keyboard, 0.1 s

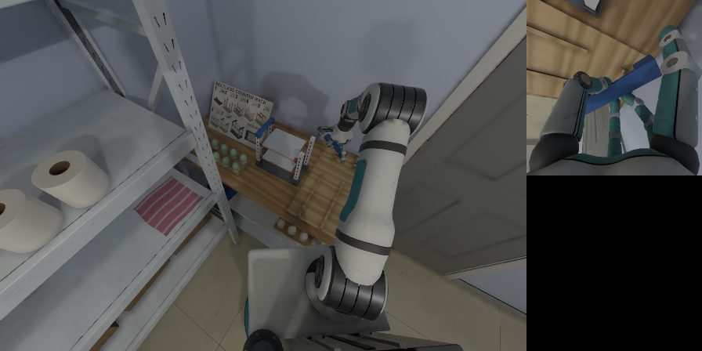R 366 747 704, 7 98 20, 87 -16 46, 24, tips 0 -20 146, 91 -30 144, 11 17 145, -10 17 146, -96 -31 142. Base. Camera 952, 0 82 57, 100 0 0

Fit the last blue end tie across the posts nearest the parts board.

> a14 r17 s7 e8 j1 x15
